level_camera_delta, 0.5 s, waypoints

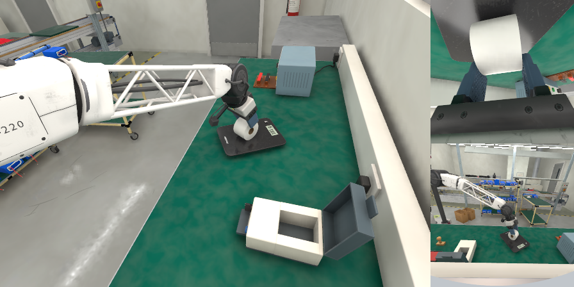R 74 458 654, 33 90 26, -63 0 78, 52. Camera 550, -5 65 76, 100 8 0

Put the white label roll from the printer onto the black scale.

R500500500500500500514
